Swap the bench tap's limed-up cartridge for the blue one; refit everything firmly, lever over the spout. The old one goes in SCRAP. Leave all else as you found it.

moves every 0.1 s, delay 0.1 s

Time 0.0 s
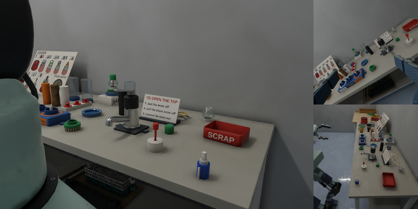C515 R402512363544520588579539452138e413422315

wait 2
Re501502509
Re502504515
R502501502500500500460e503504514
R506501507498500500460e508499509
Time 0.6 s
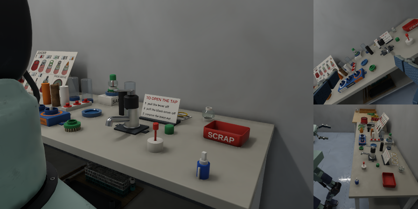C515 R402512363544520588579539452138e414423318

R513503514496500500460
R521505524493500500460e526489506
R528506531491499500460e534486505
R532506536490499500460e538483499
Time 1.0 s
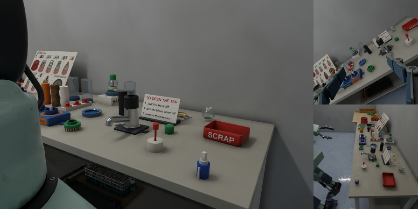C515 R407513369544525586579536450102e420421322

R534507538489499501464
R535508539489499501500
R535507539489498500500
R535507539489498500500
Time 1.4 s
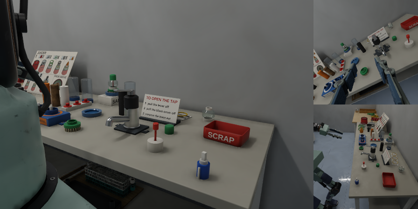C515 R421516385543538582579528445052e436415320

R534507538489498501500
R535507539489498501500
R535507539490498501500
R535506539490497501500
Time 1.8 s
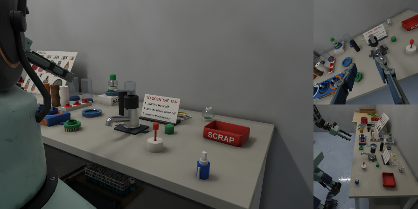C515 R435519400541550576580520444051e447412318

R535507539489497501500
R535507539489498501500
R534507539490498501500
R535507539490497501500
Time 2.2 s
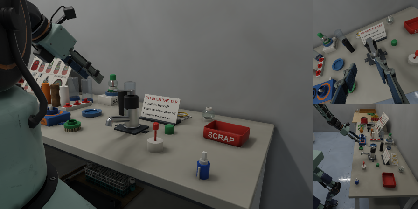C515 R450523416538562568582511444051e453412322

R535508538490497501500
R532507535491497501500
R527506531492497501500
R520504523494498501500
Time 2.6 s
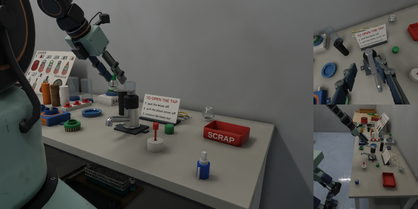C515 R466526435535574558584503446052e460417332

R513502514496499500500
R506501506
hold
R500500500
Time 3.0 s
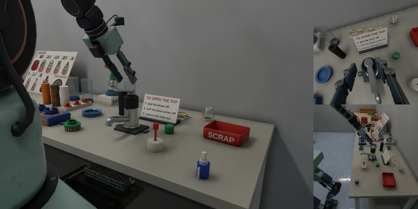C515 R472527442533578553585500447051e464420337

hold
R501501500
R504507501
R508514504500500501500
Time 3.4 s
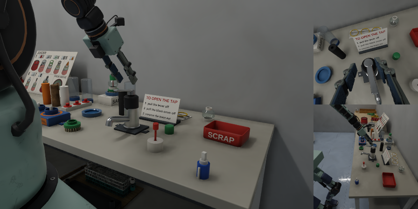C515 R473528442533578553585500447051e464420337

R509518508
R508517509
R505513507
R502508505
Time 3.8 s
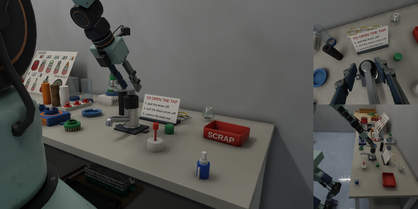C515 R476535445533578553585500447052e465423342

R501504503
hold
hold
R500500500500500500466
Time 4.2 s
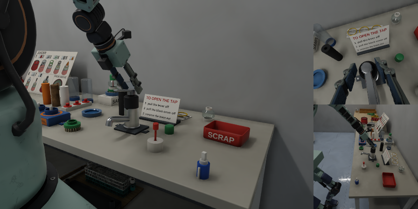C515 R477537446533578553585500447052e466425344

hold
hold
hold
hold
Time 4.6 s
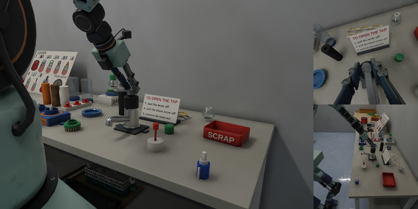C515 R477537446533578553585500447029e466425344

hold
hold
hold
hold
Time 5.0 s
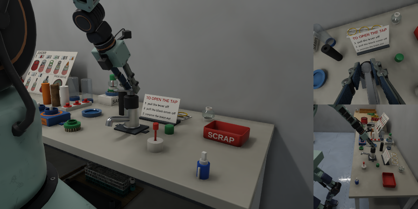C515 R477537446533578553585500447028e466425344

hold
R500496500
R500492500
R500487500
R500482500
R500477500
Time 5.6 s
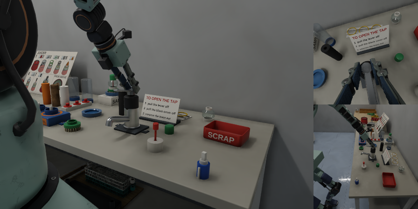C515 R477537446532579552585500447028e466424344

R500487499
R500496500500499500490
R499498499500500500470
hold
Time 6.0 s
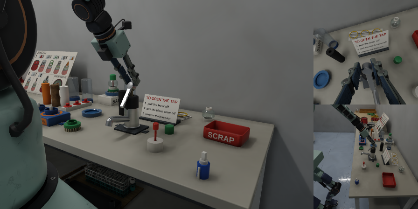C515 R477529446532578554585500448029e466422340

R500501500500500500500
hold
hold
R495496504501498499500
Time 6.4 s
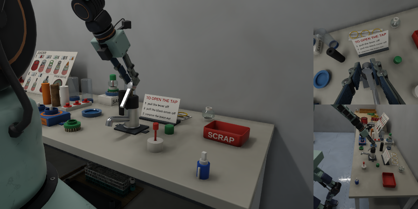C515 R477529446533578554585500448027e466422340

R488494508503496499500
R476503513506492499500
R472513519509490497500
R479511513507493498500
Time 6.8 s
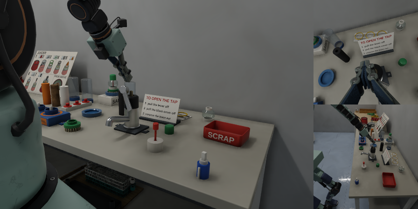C515 R472528449530574559588501453000e464422341

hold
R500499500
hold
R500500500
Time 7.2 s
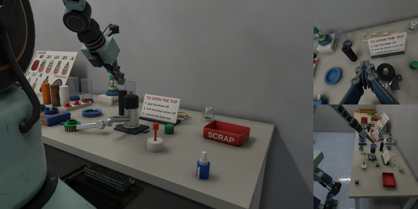C515 R467531453528570566591503459000e461424343

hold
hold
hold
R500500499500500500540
